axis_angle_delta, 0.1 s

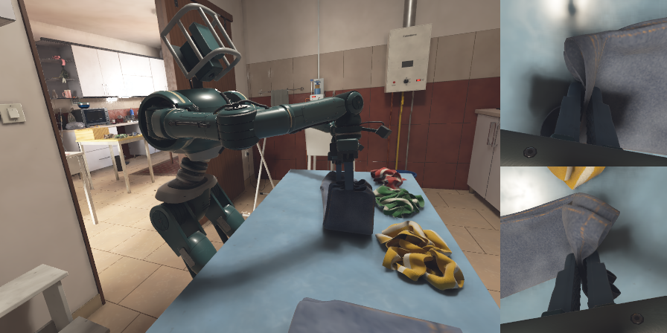R 564 -140 939, 6 -15 -99, 0 -99 15, 8. L 504 288 819, 1 -7 -100, 0 -100 7, 8. Base. Camera 588 -808 1172, -41 88 -25, 91 40 -8

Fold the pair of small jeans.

right position: 0.0 0.4 0.1; rotation: -0.44 -0.34 0.83 0.5; gripper: 0.5
left position: -0.1 0.2 -0.6; rotation: 0.77 0.64 0.02 0.5; gripper: 0.4
